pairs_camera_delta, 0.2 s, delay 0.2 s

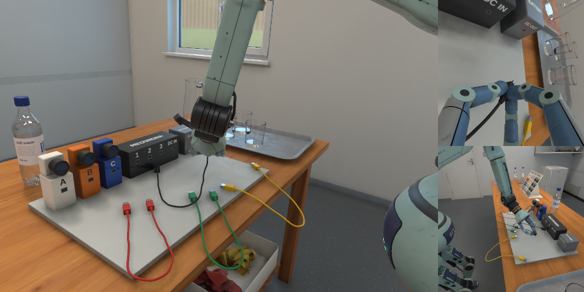R -33 7 841, -7 27 96, 87 -46 19, 5, tips 0 -14 145, 3 1 141, -13 8 146. Base. Camera 389, 5 -94 -34

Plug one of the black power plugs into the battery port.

position x=+49 y=-12 z=+23 rotation rx=+2.1 ry=-14.0 rz=-4.7 grip=-5 thumb thumb_x=-1 thumb_y=+21 thumb_z=-13 index index_x=-6 index_y=-3 index_z=-4 middle middle_x=+22 middle_y=-22 middle_z=-20
